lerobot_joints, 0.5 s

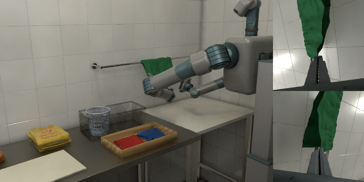R joints 57 24 -90 77 -68 -71 36, 832 -121 322, 88 5 47, -47 -3 88, 2. L joints 63 25 -99 82 -58 -83 30, 818 139 339, 88 6 47, 47 3 -88, 3. Torso joints 933. Base. Camera -854 1295 710, 83 -51 -24, -53 -85 -2
{"right_j1.pos": 57.2, "right_j2.pos": 24.2, "right_j3.pos": -90.5, "right_j4.pos": 77.4, "right_j5.pos": -68.0, "right_j6.pos": -71.1, "right_j7.pos": 35.8, "right_grip.pos": 2, "left_j1.pos": 62.9, "left_j2.pos": 24.6, "left_j3.pos": -99.0, "left_j4.pos": 82.4, "left_j5.pos": -58.2, "left_j6.pos": -83.1, "left_j7.pos": 30.1, "left_grip.pos": 2, "t1.pos": 932.6, "forward.pos": 0.0, "left.pos": 0.0, "turn_left.pos": 0.0}

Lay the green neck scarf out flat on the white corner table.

{"right_j1.pos": 57.3, "right_j2.pos": 24.3, "right_j3.pos": -90.5, "right_j4.pos": 77.6, "right_j5.pos": -68.0, "right_j6.pos": -71.0, "right_j7.pos": 35.8, "right_grip.pos": 4, "left_j1.pos": 63.0, "left_j2.pos": 24.8, "left_j3.pos": -98.9, "left_j4.pos": 83.2, "left_j5.pos": -58.1, "left_j6.pos": -83.2, "left_j7.pos": 29.6, "left_grip.pos": 7, "t1.pos": 932.6, "forward.pos": 0.1, "left.pos": 0.0, "turn_left.pos": 0.0}
